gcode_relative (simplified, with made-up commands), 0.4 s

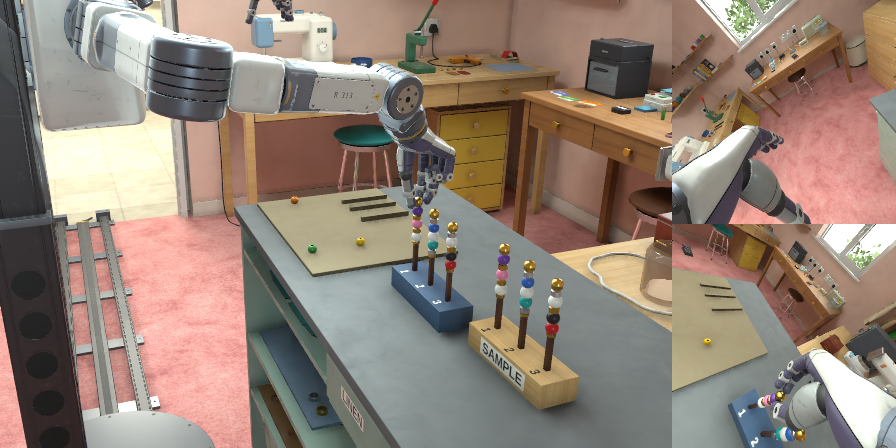R 520 -414 175, 0 0 -100, 87 49 0, 17, tips 15 30 125, 23 63 126, 6 63 126, -10 40 65, -21 39 59. L 500 375 385, 0 0 -100, -96 -29 0, 96, tips 15 12 123, 21 -106 124, 4 -106 125, -13 -107 122, -28 -104 102. Base. Camera -22 -1452 591, 33 87 -37, 93 -36 0

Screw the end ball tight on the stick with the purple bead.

T1 G91 G1 X0.5 Y0.1 Z-0.3 A-0.2 B0.2 C14.1 S0.0
T1 M100 (thumb) 0.1 4.1 -1.2
T1 M100 (index) 0.1 -7.6 -0.8
T1 M100 (middle) 0.0 -3.2 -0.8
